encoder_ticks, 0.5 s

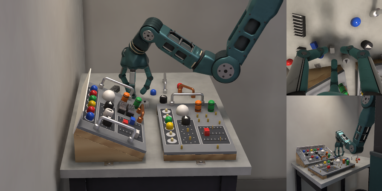R joints -13 17 105 -19 -86 -155, 513 61 901, 0 0 -100, -96 29 0, 38, tips 0 -27 152, 23 14 153, -24 14 153. Torso joints 706. Base. Camera -84 1463 1546, 34 -85 -40, -93 -38 1
1904,2241,3238,1837,1072,279,38,0,-27,152,23,14,153,-24,14,153,706,0,0,2048

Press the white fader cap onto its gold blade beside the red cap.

1910,2251,3224,1854,1080,267,38,0,-27,152,23,13,152,-24,14,153,706,0,0,2048
